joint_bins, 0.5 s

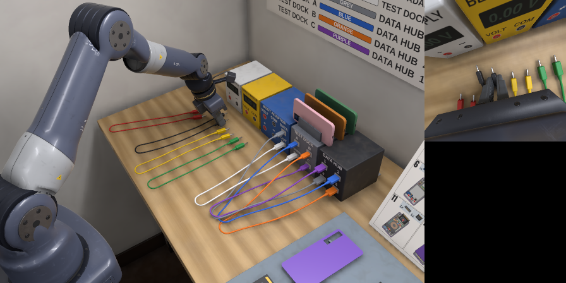R joints -9 61 64 -12 41 37, 675 62 14, 27 -10 -96, -34 -94 0, 10. Torso joints 488. Camera -18 -600 771, 53 54 -66, 65 -75 -9

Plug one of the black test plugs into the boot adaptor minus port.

140 109 135 135 137 110 0 128
